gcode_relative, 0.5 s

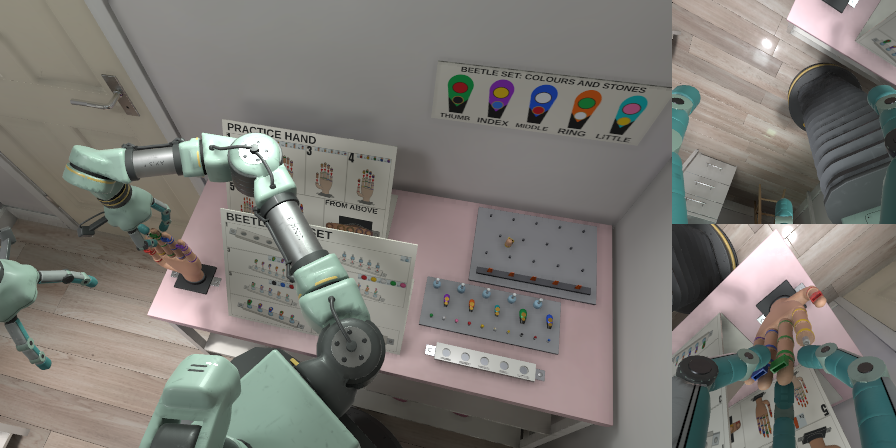R 562 -113 244, -1 -4 -100, 81 -59 1, 27, tips 0 -22 147, 18 11 146, -19 11 147. L 441 100 398, 0 0 -100, 0 -100 0, 142, tips 0 82 147, 71 -41 147, -71 -41 147. Base. Camera -131 -108 1149, 41 -28 -87, -68 -73 -8

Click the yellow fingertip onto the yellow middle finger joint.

T1 G91 G1 X-10.6 Y-14.9 Z46.0 A0.0 B0.1 C-2.5 S27.9
